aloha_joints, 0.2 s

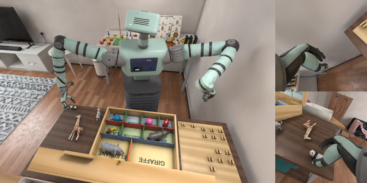R joints 34 120 -105 104 46 49 53, 235 -562 46, 14 44 -89, 95 -31 0, 46, tips 13 10 105, 20 69 105, 5 69 105. L joints 111 95 -113 130 -141 132 -82, 333 404 160, -25 -3 -97, 13 -99 0, 15, tips 13 -25 104, 20 -53 105, 5 -53 105. Torso joints 193. Base. Camera 881 -86 818, -70 4 -71, 6 100 -1
[1.935, 1.658, -1.965, 2.275, -2.467, 2.296, -1.433, 0.19, 0.013, -0.025, 0.104, 0.020, -0.053, 0.105, 0.005, -0.053, 0.105, 0.589, 2.098, -1.835, 1.811, 0.808, 0.859, 0.925, 0.58, 0.013, 0.010, 0.105, 0.020, 0.069, 0.105, 0.005, 0.069, 0.105, 0.193, 0.000, 0.000, 0.000]

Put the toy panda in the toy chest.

[1.935, 1.658, -1.966, 2.276, -2.468, 2.296, -1.434, 0.19, 0.013, -0.026, 0.104, 0.020, -0.054, 0.106, 0.005, -0.054, 0.105, 0.590, 2.048, -1.855, 1.788, 0.863, 0.864, 0.871, 0.47, 0.013, 0.018, 0.104, 0.020, 0.066, 0.105, 0.005, 0.066, 0.104, 0.193, 0.000, 0.000, 0.000]
